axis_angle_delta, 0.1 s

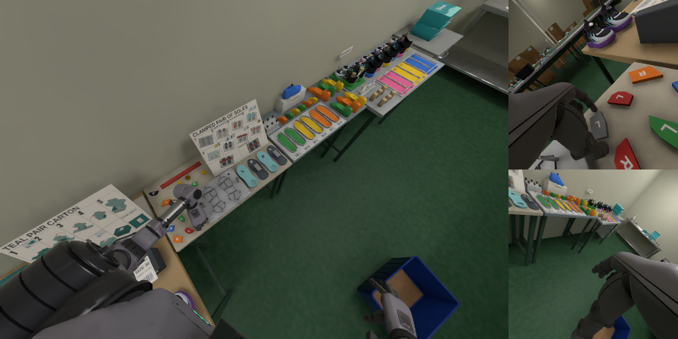R 296 -373 259, 0 0 -100, 100 0 0, 96, tips 15 -12 123, 26 105 124, 5 106 125, -16 106 122, -40 102 103. L 185 362 15, 0 0 -100, 54 84 0, 37, tips 15 -11 125, 24 -82 125, 5 -43 74, -11 -40 66, -27 -37 60. Base. Head 32 64. Camera 213 33 957, 37 23 -90, 53 -85 0

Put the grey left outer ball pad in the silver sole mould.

right position: 0.0 0.0 0.0
left position: 0.0 0.0 0.0; rotation: -0.93 0.06 -0.35 0.1; gripper: 3.6; thumb: 0.0 -0.1 -0.1; index: 0.0 0.3 0.0; middle: 0.0 0.0 0.1; ring: 0.0 0.0 0.1; little: 0.0 0.0 0.0
base: 0.0 0.0 0.0
